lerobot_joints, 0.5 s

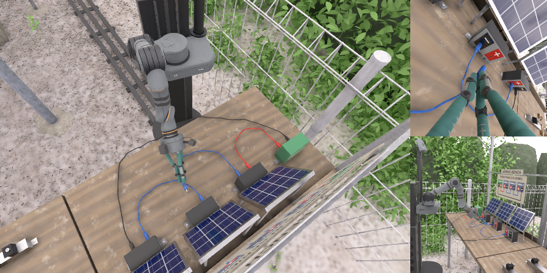R joints 78 -79 50 120 16 -48 90, 643 -150 82, 78 -2 -63, 62 19 76, 9. Torso joints 796. Base. Camera 964 -211 1093, -43 20 -88, 34 94 4
{"j1.pos": 77.7, "j2.pos": -79.3, "j3.pos": 50.3, "j4.pos": 119.5, "j5.pos": 16.0, "j6.pos": -47.9, "j7.pos": 89.8, "grip.pos": 7, "t1.pos": 796.3, "forward.pos": 0.0, "left.pos": 0.0, "turn_left.pos": 0.0}

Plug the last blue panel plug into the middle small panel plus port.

{"j1.pos": 72.7, "j2.pos": -66.8, "j3.pos": 58.6, "j4.pos": 105.3, "j5.pos": -2.3, "j6.pos": -41.7, "j7.pos": 88.1, "grip.pos": 0, "t1.pos": 796.4, "forward.pos": 0.1, "left.pos": 0.0, "turn_left.pos": 0.0}
